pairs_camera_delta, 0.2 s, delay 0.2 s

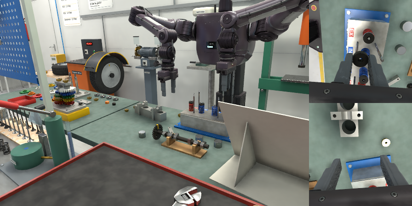R 75 -56 1202, 6 95 32, 69 -27 68, 64. L 322 -70 1031, 5 95 32, -62 28 -73, 25. Base. Camera 1360, -5 -95 -32

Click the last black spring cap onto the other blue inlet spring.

R: position x=-72 y=+20 z=+58 rotation rx=+0.0 ry=+2.1 rz=+0.7 | L: position x=-41 y=+7 z=+15 rotation rx=+0.0 ry=+0.0 rz=+0.2 grip=-25 | base forward=+0 left=+0 turn_left=+0.0
